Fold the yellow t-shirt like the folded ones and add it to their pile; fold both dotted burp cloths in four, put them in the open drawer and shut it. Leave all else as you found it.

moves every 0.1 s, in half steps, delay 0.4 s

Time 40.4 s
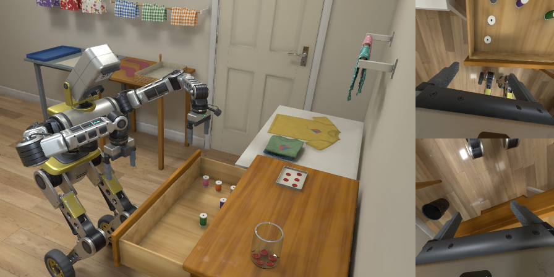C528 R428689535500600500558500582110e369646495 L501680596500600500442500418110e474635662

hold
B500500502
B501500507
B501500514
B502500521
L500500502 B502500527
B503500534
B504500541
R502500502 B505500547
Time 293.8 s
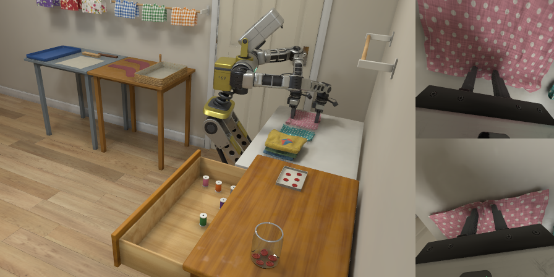C528 R683719743497600501462500408022e626646703 L649719756503600499461501408033e654635822

hold
hold
L500504502
R500508498
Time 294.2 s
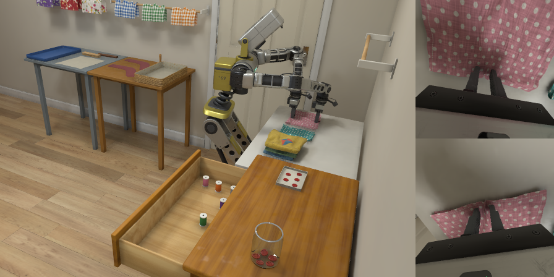C528 R683719743497600501462500407022e626646703 L649719756503600499461500408024e655635822

L500506502
R500506498
hold
L500506502500500500500
hold
hold
hold
R500508500
hold
R500506498
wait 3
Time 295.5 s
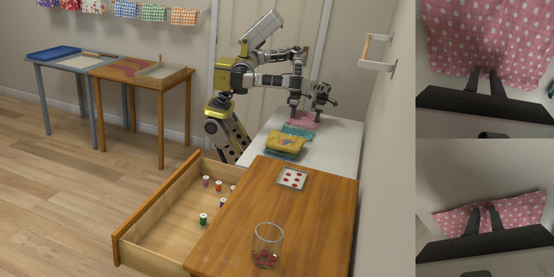C528 R683719743497600501462500408022e626646703 L649719756504600499461500408024e654635823

hold
hold
hold
hold
hold
R500508500
hold
R500506498
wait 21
R500508500500500502490 L500506502500500500490
hold
R498506500
L500506500500500502497
hold
L500506500500500500500
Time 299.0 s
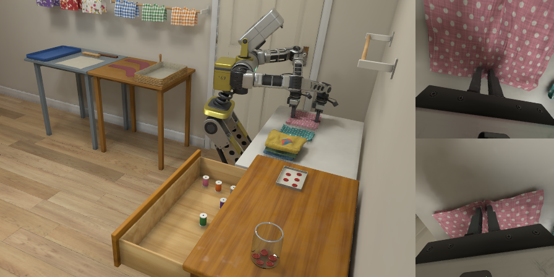C528 R683719743497600501462500407013e626646703 L649719756504600498461500408014e654635823

R498506500500500500494 L500506500500500500494
R498506500500500500494 L500506500500500500494
L500506502
R500506500500500502495
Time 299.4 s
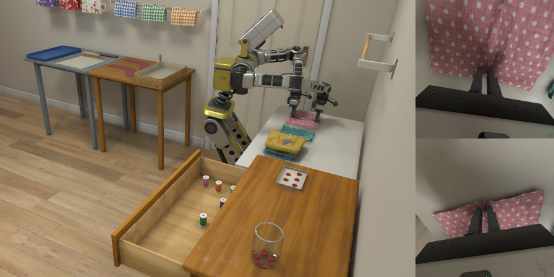C528 R683719743497600501462500407012e626646703 L649719756503600499461500408011e654635823

hold
hold
hold
hold
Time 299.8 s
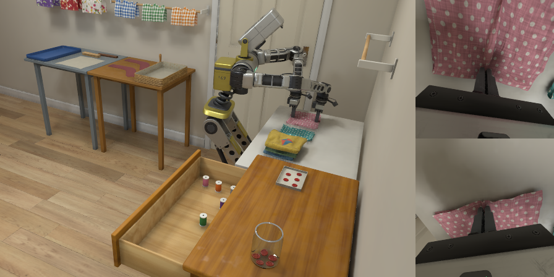C528 R683719743497600501462500407002e626646703 L649719756504600499461500408003e654635823

hold
R500508500
hold
hold
R500506500
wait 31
L500508502
hold
L500506502
hold
hold
hold
hold
hold
hold
hold
L500506502500500500497
hold
hold
hold
R500502500 L500502502
R500496500 L500496502
